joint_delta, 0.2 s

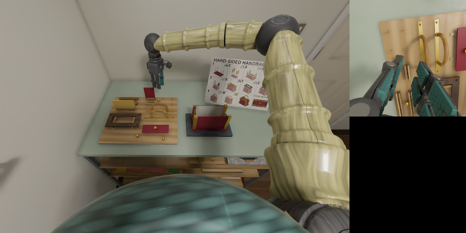R joints 104 25 69 88 104 76 2, 817 -35 195, -1 0 -100, -83 56 1, 26. Torso joints 708. Base. Head -10 51. Camera 125 -14 730, 62 -11 -78, -17 -99 0

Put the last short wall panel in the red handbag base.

R478447517414501509337500 B500500500
